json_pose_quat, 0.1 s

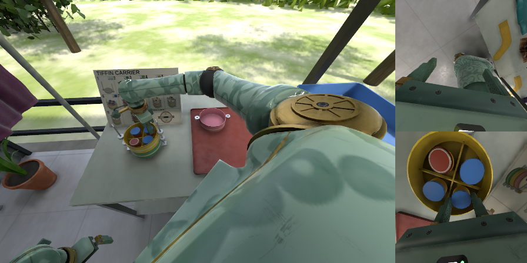R 548 -211 903, 0 0 -100, 99 -15 0, 45. L 343 218 769, 0 0 -100, 0 -100 0, 110. Base. Head -50 52. Camera 108 -57 1386, 40 -47 -78, -76 -65 0
{"right": {"position": [0.548, -0.211, 0.903], "rotation": [0.001, 0.758, 0.652, 0.002], "gripper": 0.045}, "left": {"position": [0.343, 0.218, 0.769], "rotation": [0.000, 1.000, 0.000, 0.000], "gripper": 0.110}, "base": [0.000, 0.000, 0.000], "head": [-0.866, 0.899]}

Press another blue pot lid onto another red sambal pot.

{"right": {"position": [0.549, -0.211, 0.897], "rotation": [0.001, 0.758, 0.652, 0.003], "gripper": 0.036}}
